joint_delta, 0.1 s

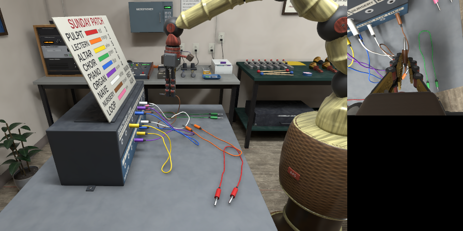R joints 33 27 18 70 1 62 2, 615 -380 162, 5 -1 -100, -59 -81 -2, 12. Torso joints 183. Base. Camera 894 553 494, -27 -87 -42, -95 30 -1

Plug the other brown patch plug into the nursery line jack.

R473527487467498519393488 B500500500
